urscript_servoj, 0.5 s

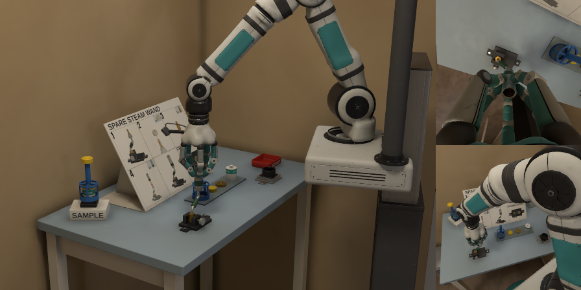R joints -19 18 120 0 42 160, 480 147 162, 0 0 -100, -77 -63 0, 18, tips 0 -18 146, 18 -5 147, 9 15 147, -10 12 147, -15 -5 146. Torso joints 698. Base. Camera 10 1860 814, 22 -93 -31, -97 -24 1
servoj([-0.3352, 0.3055, 2.1030, 0.0004, 0.7336, 2.7908])
rq_move(226)
set_thumb([0.000, -0.018, 0.146])
set_index([0.018, -0.005, 0.147])
set_middle([0.009, 0.015, 0.147])
set_ring([-0.010, 0.012, 0.147])
set_little([-0.015, -0.005, 0.146])
set_torso([0.698])
set_base([0.000, 0.000, 0.0000])

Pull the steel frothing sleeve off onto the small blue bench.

servoj([-0.3309, 0.2079, 2.0878, 0.0014, 0.8463, 2.7866])
rq_move(255)
set_thumb([0.000, 0.003, 0.133])
set_index([-0.017, 0.003, 0.121])
set_middle([-0.001, -0.013, 0.128])
set_ring([0.009, -0.009, 0.128])
set_little([0.008, 0.005, 0.129])
